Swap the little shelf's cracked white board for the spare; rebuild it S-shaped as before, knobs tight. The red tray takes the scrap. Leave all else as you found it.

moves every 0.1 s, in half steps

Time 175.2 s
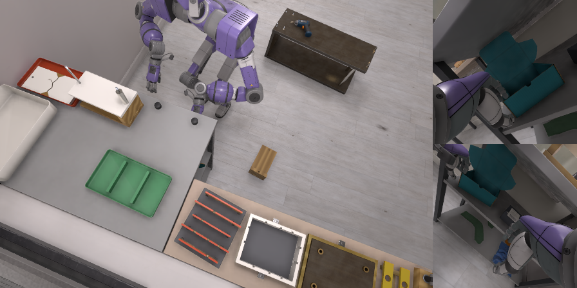C570 R422790447491600497473494404060t515509625i521584626m504584626r487585622e406747543 L479797383493590457518544588040t515481624i521426625m504426625r488425622e560763419

L561494536507534497500e601430478
L566494526506534498500
L570496520507534497500
L571494517508536499500
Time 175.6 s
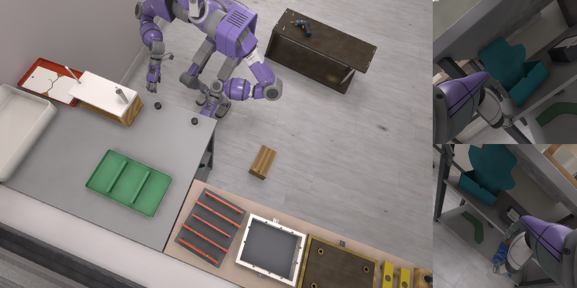C570 R422790447491600497473494404060t515509625i521584626m504584626r487585622e406747543 L492796389485592464540539583040t515481624i521426625m504426625r488425622e580746413

L568494514508534499500
L566494515507532497500
L554496511506526498500
L540496508504520499500
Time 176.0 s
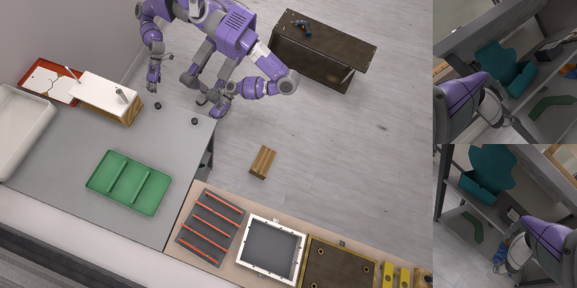C570 R422790447491600497473494404060t515509625i521584626m504584626r487585622e406747543 L504795392479594472557535574040t515481624i521426625m504426625r488425622e591722407

L521498505
hold
hold
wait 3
L499500498
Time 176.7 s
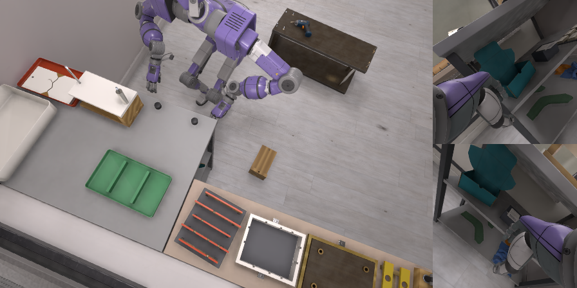C570 R422790447491600497473494404060t515509625i521584626m504584626r487585622e406747543 L506794392479594473559534573040t515481624i521426625m504426625r488425622e592717405

hold
L499500498
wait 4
B500503501
B500505502
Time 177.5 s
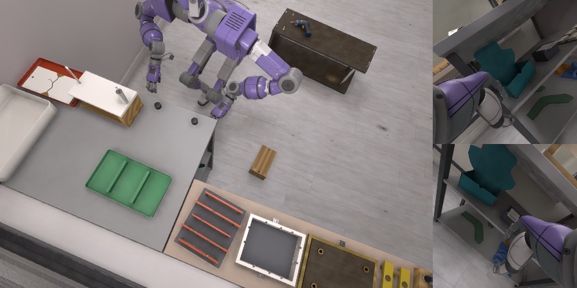C570 R422790446491600497473494404060t515509625i521584626m504584626r487585622e406747542 L506794392479594473559534573040t515481624i521426625m504426625r488425622e592717405

B500508503
B500510504
B500512504
B500514505
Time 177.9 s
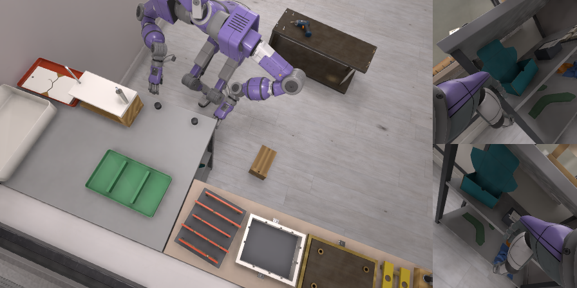C570 R426790443491600497474494404060t515509625i521584626m504584626r487585622e408747539 L510794389479594473559534573040t515481624i521426625m504426625r488425622e596717404

B500516506
B499518507
B499520507
B499522508
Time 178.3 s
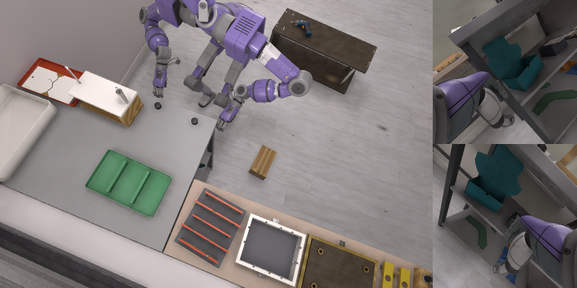C570 R433790438491600496476494403060t515509625i521584626m504584626r487585622e414747533 L518794385480594472557534574040t515481624i521426625m504426625r488425622e604717401

B499524509
B499526510
B499528511
B499530511
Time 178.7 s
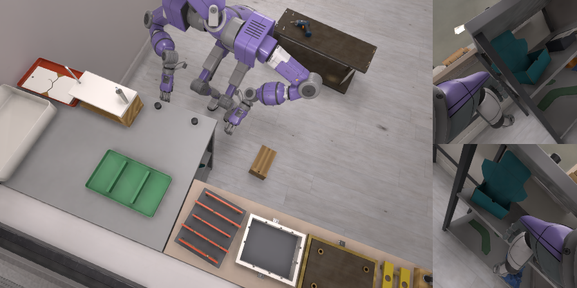C570 R443790430491600496479494402060t515509625i521584626m504584626r487585622e421747525 L530794380480594472555534576040t515481624i521426625m504426625r488425622e615717398

B499531511
B499533512
B499534513
B499535514
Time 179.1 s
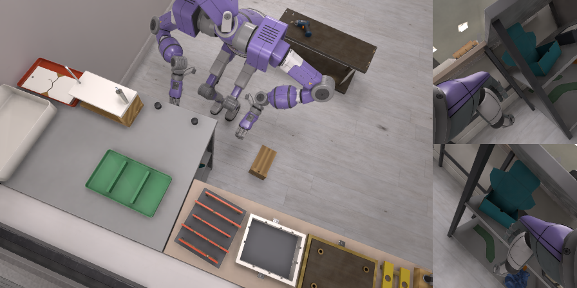C570 R457790420491600496482494402060t515509625i521584626m504584626r487585622e432747514 L545794373481594471552534578040t515481624i521426625m504426625r488425622e630717394

B499537514
B499538514
B499539514
B499539514
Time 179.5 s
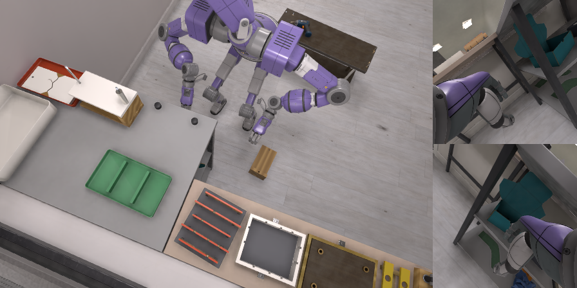C570 R473790410491600496486494401060t515509625i521584626m504584626r487585622e444747503 L563795366482594470549534580040t515481624i521426625m504426625r488425622e646717391

B498541515
B498542516
B498542516
B499543516
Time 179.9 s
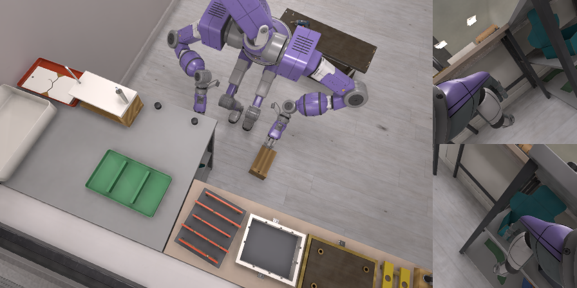C570 R491790399492600495491494401060t515509625i521584626m504584626r487585622e458747490 L583794359484594470546534582040t515481624i521426625m504426625r488425622e666717387

B499542516
B499542516
B498543516
B498544516
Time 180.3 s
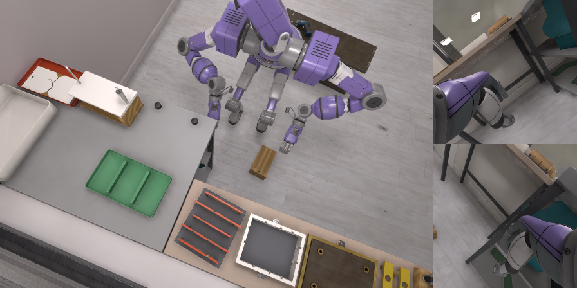C570 R510790388492600495495494400060t515509625i521584626m504584626r487585622e473747478 L603794353485594469542534584040t515481624i521426625m504426625r488425622e685717385

B498544516
B499544516
B499543516
B499542516
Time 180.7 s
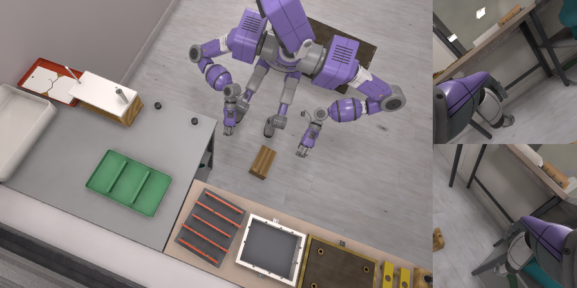C570 R530790378492600494500494400060t515509625i521584626m504584626r487585622e489747467 L625795348487594468538534586040t515481624i521426625m504426625r488425622e705717383

B498541516
B498541515
B498540515
B499539515
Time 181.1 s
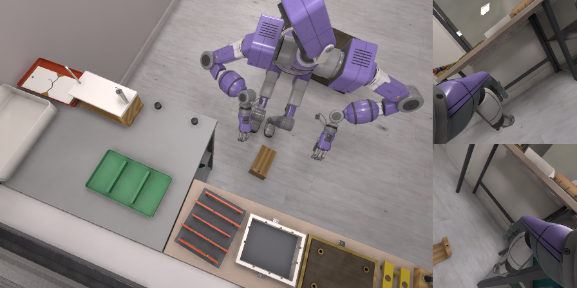C570 R549790370492600494504494400060t515509625i521584626m504584626r487585622e504747457 L646794344488594468534534587040t515481624i521426625m504426625r488425622e724717383

B499538515
B499537514
B499536513
B499535512
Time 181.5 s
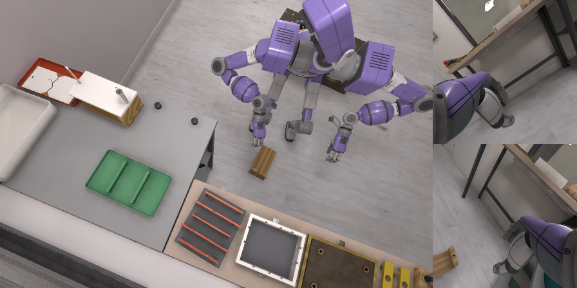C570 R567790363493600494508494400060t515509625i521584626m504584626r487585622e519747448 L665794341489594467531534589040t515481624i521426625m504426625r488425622e741717383

B499533512
B499531512
B499530511
B499528510
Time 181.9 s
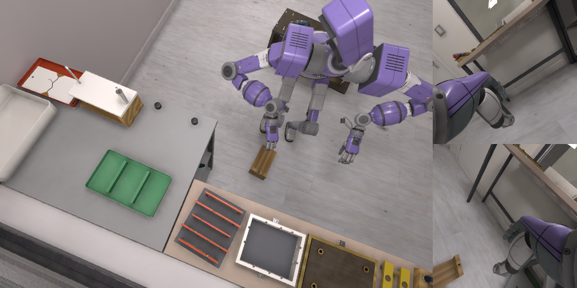C570 R583790358493600494511494401060t515509625i521584626m504584626r487585622e532747441 L681794339490594467528534590040t515481624i521426625m504426625r488425622e756717383

B499526510
B499524510
B499523509
B500522508
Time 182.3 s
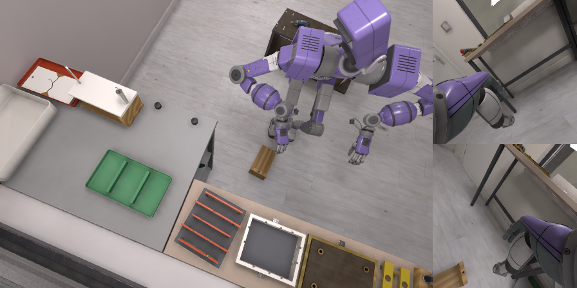C570 R595790354493600493514494401060t515509625i521584626m504584626r487585622e542747436 L694794338491594467525534590040t515481624i521426625m504426625r488425622e767717384

B500519507
B500517506
B499514505
B499512504
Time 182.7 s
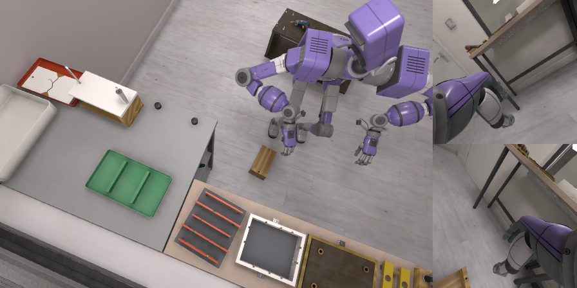C570 R604790352493600493516494401060t515509625i521584626m504584626r487585622e549747432 L703794337492594467524534591040t515481624i521426625m504426625r488425622e776717385

B500510504
B500508503
B500506502
B500504501
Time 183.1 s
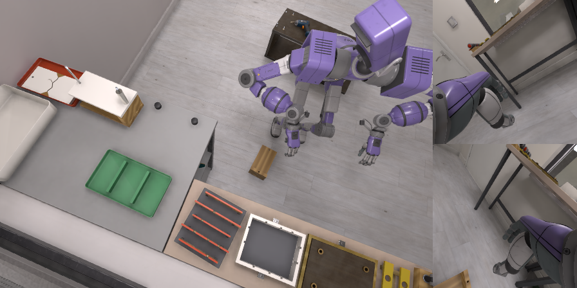C570 R608790351493600493517494402060t515509625i521584626m504584626r487585622e552747431 L707795337492594467523534591040t515481624i521426625m504426625r488425622e779717385

hold
hold
hold
hold
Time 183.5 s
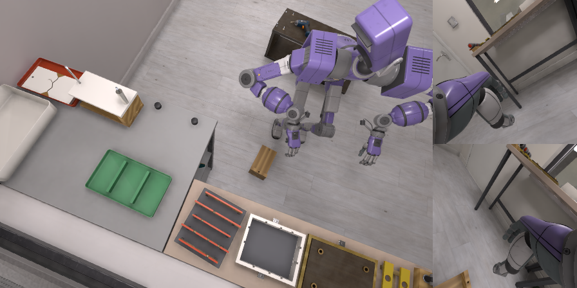C570 R608790351493600493517494402060t515509625i521584626m504584626r487585622e553747431 L707794337492594466523534591040t515481624i521426625m504426625r488425622e780717385

hold
R500502500 L500502500
R502510499e518526514 L500508500e501510502
R500526500502500499500e536552527 L500522500e501522504
R500546500504500499500e530562521 L501536502e501536502
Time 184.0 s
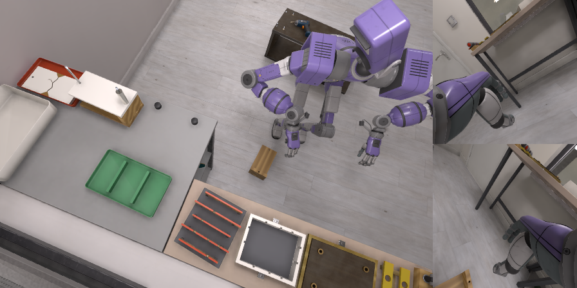C570 R608794351494600494517495402060t515509625i521584626m504584626r487585622e556752433 L707798337492594467523534591040t515481624i521426625m504426625r488425622e780719386

R498560501504500500500e511554506 L500546500502500499500e501546502
R501576502506500500500e504554499 L500556500e500556504
R501574502506500500500e503552497 L500556500e498554501
R501564502504500499500e500548496 L500548500e499546496
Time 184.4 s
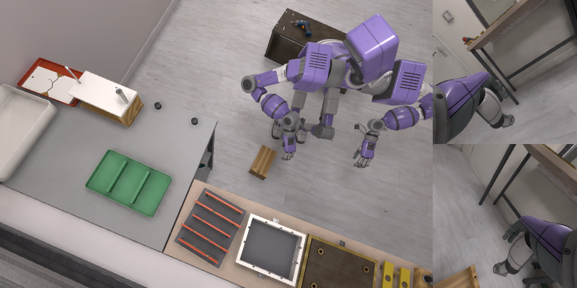C570 R608809351494600498517499401060t515509625i521584626m504584626r487585622e558763434 L708809337493594467523533591040t515481624i521426625m504426625r488425622e780730386

R501558502504500499500e498548494 L500542500e499542492
R501560502504500499500e500550494 L500544500e500544494
R500560500504500500500e499550492 L500546500e499544492
R499554498504500500500e499546492 L500544500e499542492
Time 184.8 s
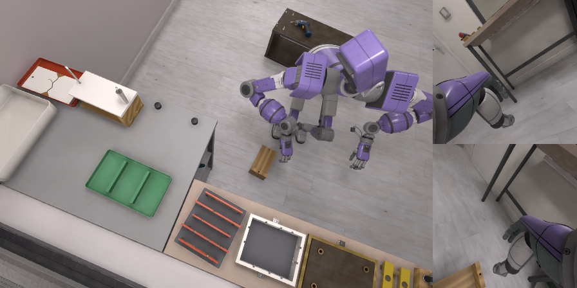C570 R608821351494600501517502401060t515509625i521584626m504584626r487585622e558773433 L707818337493594467523533591040t515481624i521426625m504426625r488425622e780739385

R499548498504500499500e499542492 L499540498e500540494
R499546498504500499500e498542494 L499540498e499540498
R499546498e498540494 L500540500498500501500e499540498
R499542498502500499500e500540494 L500542500e498540501
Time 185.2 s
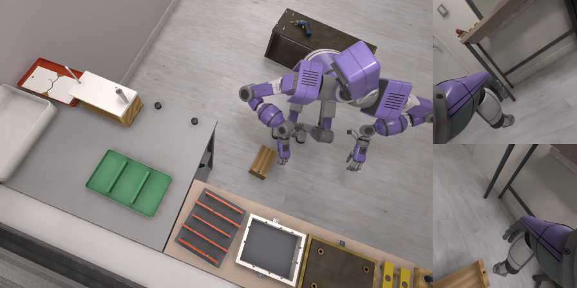C570 R608831351495600503517504402060t515509625i521584626m504584626r487585622e557782431 L707826337492594467523534591040t515481624i521426625m504426625r488425622e779747384

R501538497e498536494 L500542500e498540505
R500530496e497532493 L500536500e498538512
R499520496e497526493 L500526500e499528513
L501516502e500518515
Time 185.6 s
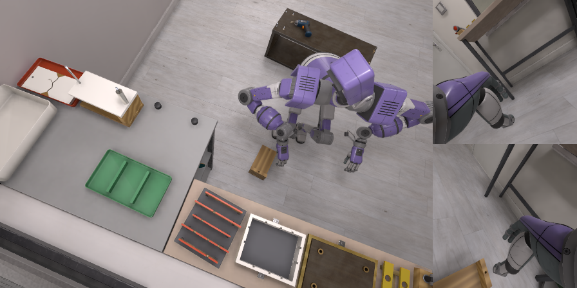C570 R608836350496600504517504402060t515509625i521584626m504584626r487585622e557788430 L707833336492594467523534591040t515481624i521426625m504426625r488425622e779754386

Le499508513
hold
hold
hold
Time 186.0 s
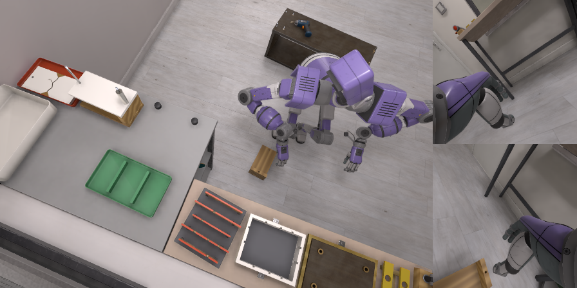C570 R608836351496600504517504402060t515509625i521584626m504584626r487585622e557789430 L707833337492594467523534591040t515481624i521426625m504426625r488425622e779755388

R493524498500508500500t500503500i500501500m500498500r500499500
R483548496499516498500t500506500i500498500m500495500r500495500
R474576495498526494500
R467594493495534493500t500505500m500495500r500495500
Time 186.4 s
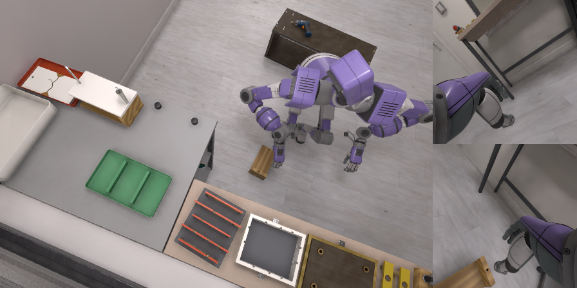C570 R605847350499600503504503400052t515514625i521583626m504580626r487580622e560790433 L708833337492594467523534591040t515481624i521426625m504426625r488425622e779755388

R463608493495538493500i500497500
R463608493496538495500i500496500
R461612494495540493500e563536514
R460610492495540493500t500502499i500499499m500499499e566538504
